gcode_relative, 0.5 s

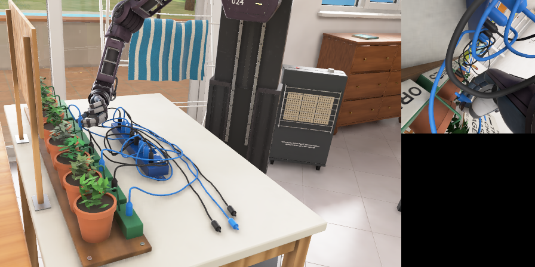R 389 -392 93, 95 -30 -10, 30 95 1, 9, tips 12 29 104, 19 51 104, 6 51 104, -9 36 47, -18 35 42. Base. Camera 1297 171 536, -89 -21 -40, -27 96 9

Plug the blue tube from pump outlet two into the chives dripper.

G91 G1 X0.0 Y-0.4 Z-19.1 A0.0 B0.0 C0.0 S0.0
